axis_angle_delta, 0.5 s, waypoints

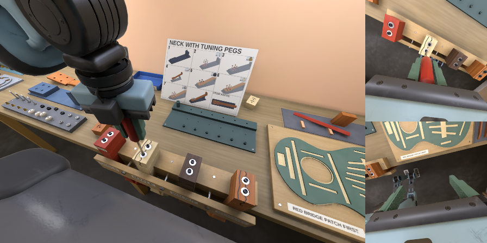R 291 -365 302, 0 0 -100, 0 -100 0, 110. L 318 189 213, 0 1 -100, 22 -98 -1, 26. Base. Head 20 48. Camera 189 27 446, 63 23 -74, 34 -94 0

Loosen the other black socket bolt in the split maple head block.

left position: 0.0 -0.2 -0.1; rotation: 0.00 -0.01 1.00 62.0; gripper: 0.0
base: 0.0 0.0 0.0
head: -0.1 0.0
